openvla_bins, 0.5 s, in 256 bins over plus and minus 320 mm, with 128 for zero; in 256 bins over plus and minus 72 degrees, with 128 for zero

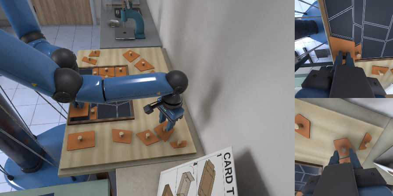R 74 102 742, -6 67 74, 58 63 -52, 35. L -283 25 776, -5 67 74, 99 13 -5, 14. Base. Camera 682, 6 -67 -74

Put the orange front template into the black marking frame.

128 134 135 128 128 128 94 128 134 135 128 128 128 0 128 128 128
